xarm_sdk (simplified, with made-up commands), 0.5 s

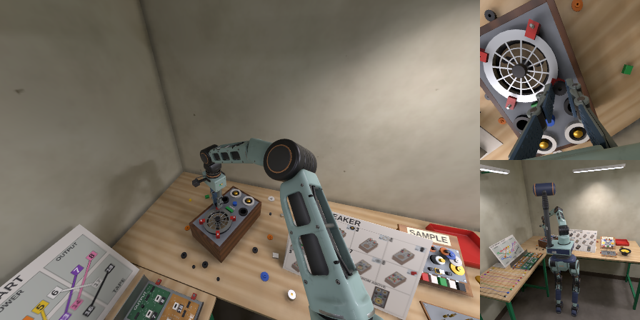R 483 419 955, 0 0 -100, 49 87 0, 23. Base. Head 17 35. Camera 4 160 1576, 79 24 -57, 29 -96 0
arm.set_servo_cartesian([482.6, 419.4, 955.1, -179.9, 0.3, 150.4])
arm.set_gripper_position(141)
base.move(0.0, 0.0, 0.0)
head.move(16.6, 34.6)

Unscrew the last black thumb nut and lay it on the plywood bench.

arm.set_servo_cartesian([481.7, 419.3, 953.2, -179.9, 0.0, 212.3])
arm.set_gripper_position(80)
base.move(0.0, -0.1, 0.0)
